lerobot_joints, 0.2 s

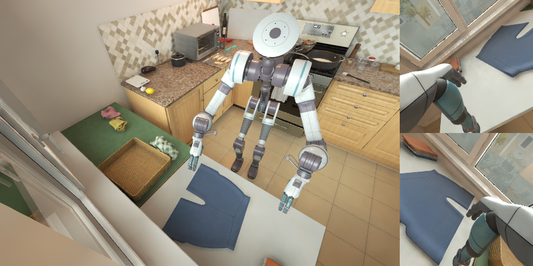R joints 46 22 -12 118 18 -90 11, 712 -219 885, 7 -6 -100, 99 15 6, 112, tips 21 -8 153, 30 124 155, 6 125 154. L joints 43 32 -2 114 30 -85 5, 713 348 888, 7 5 -100, -99 15 -6, 112, tips 22 8 153, 30 -124 155, 6 -124 154. Torso joints 450. Base. Camera 1302 173 1859, -60 -36 -71, -48 88 -4
{"right_j1.pos": 45.8, "right_j2.pos": 22.2, "right_j3.pos": -11.6, "right_j4.pos": 117.6, "right_j5.pos": 18.2, "right_j6.pos": -90.5, "right_j7.pos": 11.1, "right_grip.pos": 94, "right_thumb_x.pos": 21.5, "right_thumb_y.pos": -8.2, "right_thumb_z.pos": 153.0, "right_index_x.pos": 29.8, "right_index_y.pos": 123.6, "right_index_z.pos": 154.8, "right_middle_x.pos": 5.8, "right_middle_y.pos": 124.5, "right_middle_z.pos": 154.5, "left_j1.pos": 42.6, "left_j2.pos": 31.5, "left_j3.pos": -1.6, "left_j4.pos": 114.1, "left_j5.pos": 30.4, "left_j6.pos": -85.3, "left_j7.pos": 4.6, "left_grip.pos": 94, "left_thumb_x.pos": 21.6, "left_thumb_y.pos": 8.1, "left_thumb_z.pos": 153.0, "left_index_x.pos": 29.8, "left_index_y.pos": -123.6, "left_index_z.pos": 154.8, "left_middle_x.pos": 5.9, "left_middle_y.pos": -124.4, "left_middle_z.pos": 154.4, "t1.pos": 449.9, "forward.pos": 0.0, "left.pos": 0.0, "turn_left.pos": 0.0}

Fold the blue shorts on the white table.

{"right_j1.pos": 43.7, "right_j2.pos": 24.2, "right_j3.pos": -12.2, "right_j4.pos": 118.9, "right_j5.pos": 20.7, "right_j6.pos": -85.4, "right_j7.pos": 6.2, "right_grip.pos": 79, "right_thumb_x.pos": 21.5, "right_thumb_y.pos": 2.3, "right_thumb_z.pos": 153.0, "right_index_x.pos": 29.9, "right_index_y.pos": 113.6, "right_index_z.pos": 154.7, "right_middle_x.pos": 5.8, "right_middle_y.pos": 113.5, "right_middle_z.pos": 154.5, "left_j1.pos": 41.6, "left_j2.pos": 32.0, "left_j3.pos": -3.5, "left_j4.pos": 114.9, "left_j5.pos": 31.4, "left_j6.pos": -81.1, "left_j7.pos": -0.2, "left_grip.pos": 79, "left_thumb_x.pos": 21.6, "left_thumb_y.pos": -2.4, "left_thumb_z.pos": 153.0, "left_index_x.pos": 29.8, "left_index_y.pos": -113.6, "left_index_z.pos": 154.7, "left_middle_x.pos": 5.9, "left_middle_y.pos": -113.5, "left_middle_z.pos": 154.4, "t1.pos": 449.9, "forward.pos": 0.1, "left.pos": 0.0, "turn_left.pos": 0.0}
